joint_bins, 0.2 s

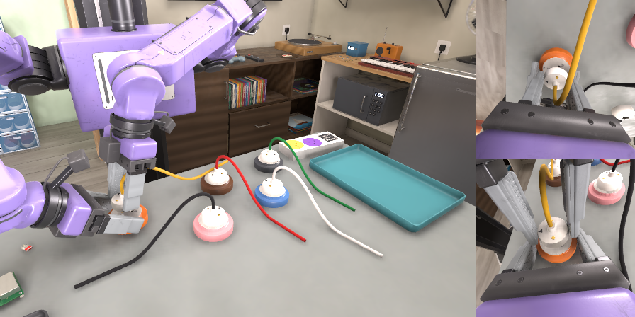R joints 132 23 13 92 48 -77 75, 510 -152 21, -23 78 -58, 96 28 0, 74. L joints 123 -1 60 79 -27 -66 9, 510 -147 60, 6 -25 -97, 95 31 -2, 44. Torso joints 569. Camera 1005 -191 405, -76 43 -49, 48 88 3

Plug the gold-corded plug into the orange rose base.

128 128 128 128 128 128 128 174 127 128 126 131 125 135 128 92 128
